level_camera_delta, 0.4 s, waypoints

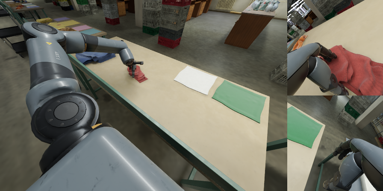R 583 311 75, 0 100 0, 84 0 54, 70, tips 17 4 123, 27 90 125, 6 90 124, -16 90 121. L -82 477 658, 0 100 7, -1 7 -100, 88, tips 17 6 124, 28 -97 126, 6 -100 125, -17 -100 121. Base. Head 38 50. Camera 1311, 0 77 64, 100 0 0

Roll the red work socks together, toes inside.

R500500500500500500501t500500500i500501500m500500500r500500500 L500504500500500500501t500500500i500496499m500500500r500500500 B500500500
